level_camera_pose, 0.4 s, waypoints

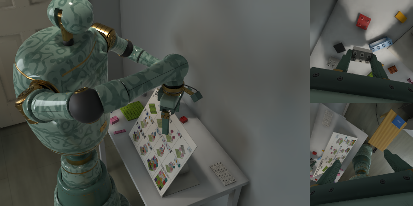R 66 790 877, 0 100 0, -33 0 -94, 110. L 114 1222 1469, -1 100 1, -64 0 -77, 46. Base. Camera 1302, 1 63 77, 100 -2 0
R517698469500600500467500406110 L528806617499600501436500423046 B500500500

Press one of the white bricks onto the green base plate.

L500807619499600500418499443037
